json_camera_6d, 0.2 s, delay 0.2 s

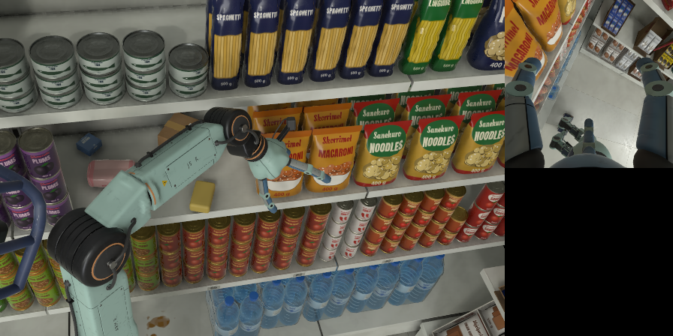R 94 25 1262, 57 42 71, 19 77 -61, 142, tips 0 -82 147, 71 41 147, -71 41 147. Camera 2234, 8 -63 -77
{"arm": {"position": [0.094, 0.025, 1.262], "rotation": [0.801, -0.481, -0.358, 0.188, 0.768, -0.612], "gripper": 0.142, "thumb": [0.000, -0.082, 0.147], "index": [0.071, 0.041, 0.147], "middle": [-0.071, 0.041, 0.147]}}

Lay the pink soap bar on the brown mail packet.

{"arm": {"position": [0.093, 0.033, 1.273], "rotation": [0.801, -0.481, -0.357, 0.188, 0.768, -0.612], "gripper": 0.142, "thumb": [0.000, -0.082, 0.147], "index": [0.071, 0.041, 0.147], "middle": [-0.071, 0.041, 0.147]}}
